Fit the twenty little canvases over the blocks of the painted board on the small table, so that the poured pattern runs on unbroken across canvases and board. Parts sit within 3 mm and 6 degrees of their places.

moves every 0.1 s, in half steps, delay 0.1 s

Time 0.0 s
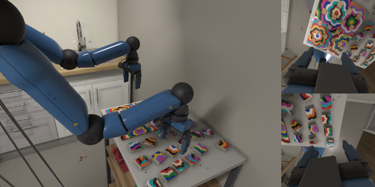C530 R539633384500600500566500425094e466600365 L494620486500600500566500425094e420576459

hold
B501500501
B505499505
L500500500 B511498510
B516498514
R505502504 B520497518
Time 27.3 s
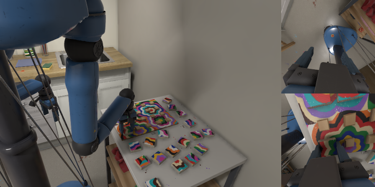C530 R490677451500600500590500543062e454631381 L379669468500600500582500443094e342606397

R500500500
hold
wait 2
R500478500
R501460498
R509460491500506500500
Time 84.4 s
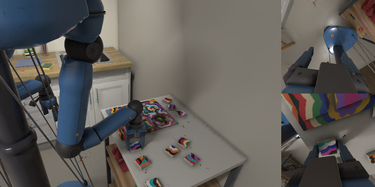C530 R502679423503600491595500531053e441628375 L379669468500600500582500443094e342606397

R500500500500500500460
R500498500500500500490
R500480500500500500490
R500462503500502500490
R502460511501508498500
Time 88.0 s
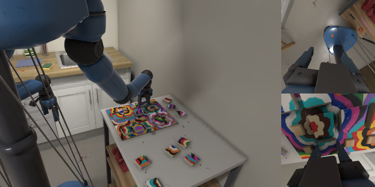C530 R514677521496600509410500456053e484612443 L379669468500600500582500443094e342606397

hold
R502500501
hold
hold
hold
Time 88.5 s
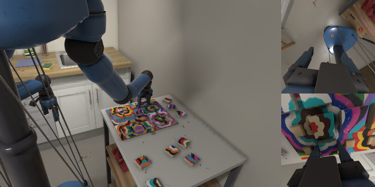C530 R515677521496600509410500456058e484612443 L379669468500600500582500443094e342606397

R500478500
R501458498
R509460494498502499500
R522472484498504499508
R549478466500506500500
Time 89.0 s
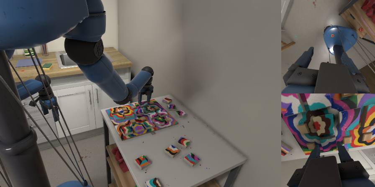C530 R518669518497600508409501458058e484612442 L379669468500600500582500443094e342606397

R578484447500510500500
R599490436500514500500
R608494430499516502500
R609496428499516502500
R608496430498516499500
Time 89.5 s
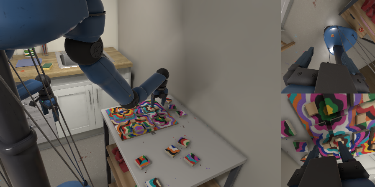C530 R543667502497600509405499470066e495613435 L379669468500600500582500443094e342606397

R608498430500516497500
R606500429500516500500
R607504427500516500500
R606506431498516499500
R595506438498514499500
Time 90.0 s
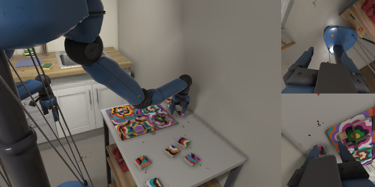C530 R573668482498600509401499485066e510607429 L379669468500600500582500443094e342606397

R578506447500512497500
R549504466
R523500485500502500500
R508498496500502500500
hold
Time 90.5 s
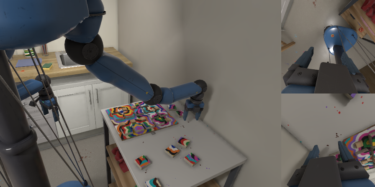C530 R585668474499600509400500491066e518601427 L379669468500600500582500443094e342606397

hold
R500500500
hold
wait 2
B503507500
B510518500
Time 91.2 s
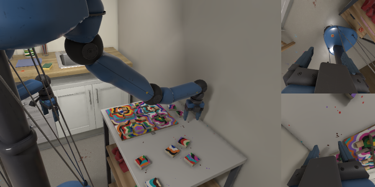C530 R585668474499600509400500491066e517601428 L379669468500600500582500443094e341606398

B518530500
B524540500
B528548500
B530551500
B530549500
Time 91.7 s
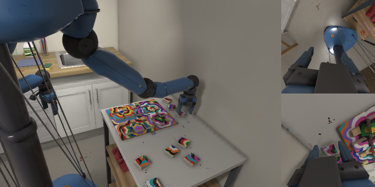C530 R575668495499600509400500491066e506601452 L369669490500600500582500443094e330606422

B527545500
B522538500
B516528500
B510516500
hold
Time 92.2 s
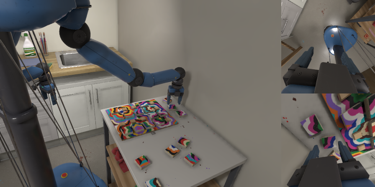C530 R564668519499600508400500491066e497601472 L358670513500600499582499443094e321606442

hold
hold
hold
hold
hold
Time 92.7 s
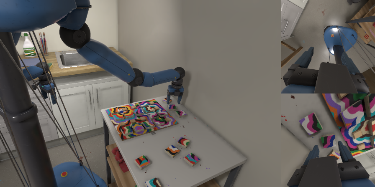C530 R565668517499600509400500491066e498601471 L359669511500600500582500443094e322606441

R495518506 B500500500
R496536505
R500540500500498500500
R501534498
R500526500
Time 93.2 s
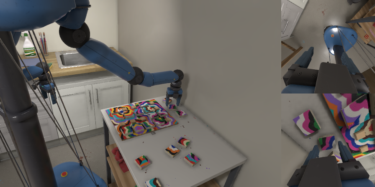C530 R565677518499600508400500490066e499599473 L359669512500600500582500443094e322606441

R498518503500500500460
R499508502500500500460
R500502500500500500460
R501498498501500498460
R501498498500500500490
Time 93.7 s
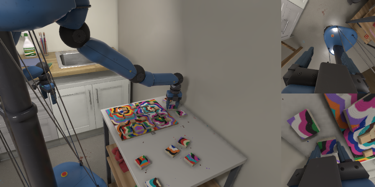C530 R564679519499600508400500490053e500598473 L359669512500600500582500443094e322606441

R500500500500500500490
R499496502500500500490
R499480502
R497462500
R493456500500492500500
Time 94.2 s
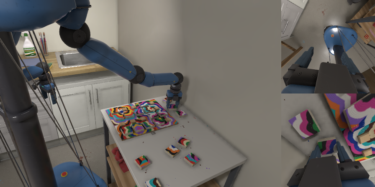C530 R564675519499600509400500490053e498600472 L359669512500600500582500443094e322606441

R486458502500480500500
R471468509500452500500
R455478514500426500500
R443488518499410502500
R436494520499402502500
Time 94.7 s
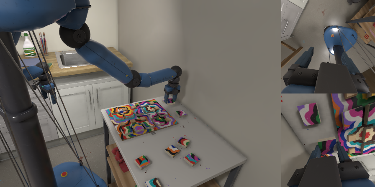C530 R557667521496600508414501449053e492606472 L359669512500600500582500443094e322606441

R436496520500398500500
R435500518500396500500
R437508519500398500500
R437514519500400500500
R444518516500410500500
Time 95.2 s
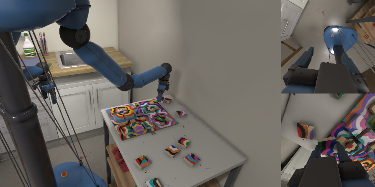C530 R539668526492600501494500400053e482612474 L359669512500600500582500443094e322606441

R455518514499426502500
R470512508499452502500
R486504505500476500500
R496500502
R498498499500498500500
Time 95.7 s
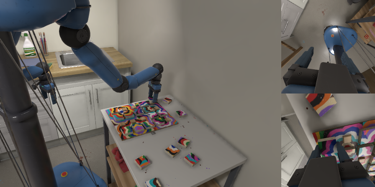C530 R530671529493600496543500410053e478613475 L359669512500600500582500443094e322606441

hold
R500500500
hold
hold
R498504496
R497510493
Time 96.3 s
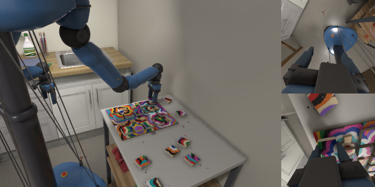C530 R530671529492600496543500410053e478614474 L359669512500600500582500443094e322606441

R499518494
R500524497
R500522500
R500516500500500500510
R500508500501500498505
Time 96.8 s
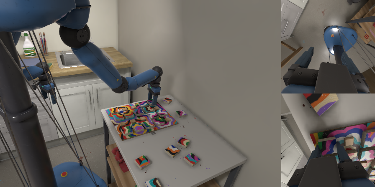C530 R530677528492600496543500410053e478614474 L359669512500600500582500443094e322606441

R500502500
hold
hold
hold
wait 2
R500478500
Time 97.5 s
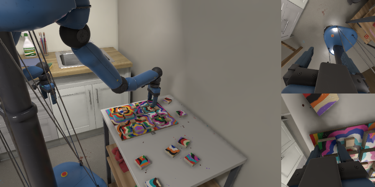C530 R530677528493600497543500410058e477614474 L359669512500600500582500443094e322606441

R502460501
R512460504502494497500
R529470511505486494507
R567482526510472483500
R601492541517456473500
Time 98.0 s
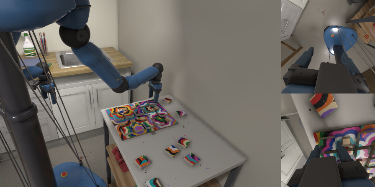C530 R537668531500600501553500415058e480612475 L359669512500600500582500443094e322606441

R609508544523452472500
R602520539523456475500
R568518525517470483500
R533508512510486490500
R513502507504494495500
